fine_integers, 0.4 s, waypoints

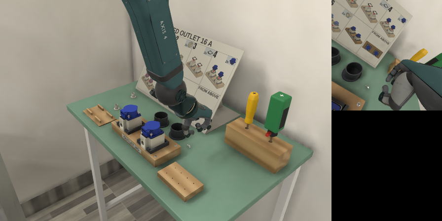R 222 -571 72, 10 -1 -100, 12 -99 2, 5, tips 17 33 106, 18 61 108, 6 44 74. Base. Camera -371 -174 608, 75 -38 -54, -44 -90 1
22232,-57059,7175,31164,1871,1533,476,1721,3266,10600,1790,6133,10793,628,4350,7415,0,0,0

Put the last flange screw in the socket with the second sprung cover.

22687,-57061,6613,31178,1858,1612,501,1720,3236,10615,1764,6156,10801,623,4350,7426,1,-1,1
